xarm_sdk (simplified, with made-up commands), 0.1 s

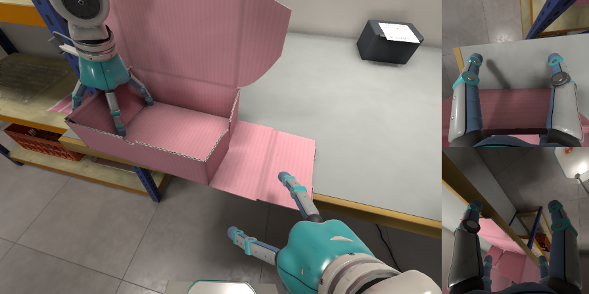R 239 -87 799, 59 9 -80, -9 100 5, 126, tips 0 -73 123, 73 0 123, 0 73 123, -73 0 123. L 490 237 804, 6 18 -98, 90 42 14, 126, tips 0 73 123, 73 0 123, 0 -72 124, -72 0 123. Base. Head 1 51. Camera 149 1 1090, 63 2 -77, 2 -100 0
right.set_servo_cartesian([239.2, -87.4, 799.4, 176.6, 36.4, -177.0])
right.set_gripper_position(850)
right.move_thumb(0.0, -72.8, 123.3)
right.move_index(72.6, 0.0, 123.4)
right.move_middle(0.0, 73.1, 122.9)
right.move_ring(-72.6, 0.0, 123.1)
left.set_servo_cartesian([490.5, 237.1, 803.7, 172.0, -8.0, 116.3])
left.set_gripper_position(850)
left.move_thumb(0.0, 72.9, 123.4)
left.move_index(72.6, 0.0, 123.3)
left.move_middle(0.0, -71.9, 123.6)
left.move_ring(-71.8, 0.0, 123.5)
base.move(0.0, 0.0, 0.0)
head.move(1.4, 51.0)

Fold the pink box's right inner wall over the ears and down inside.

right.set_servo_cartesian([211.1, -92.2, 749.9, 171.9, 40.8, -184.9])
right.move_thumb(0.0, -73.1, 123.0)
right.move_index(73.2, 0.0, 122.8)
right.move_middle(0.0, 73.7, 122.5)
right.move_ring(-73.0, 0.0, 122.9)
left.set_servo_cartesian([492.3, 240.7, 789.2, 169.6, -9.9, 117.1])
left.set_gripper_position(786)
left.move_index(72.4, 0.0, 123.5)
left.move_middle(0.0, -36.0, 128.5)
left.move_ring(-67.5, 0.0, 125.0)
base.move(0.1, 0.0, 0.0)
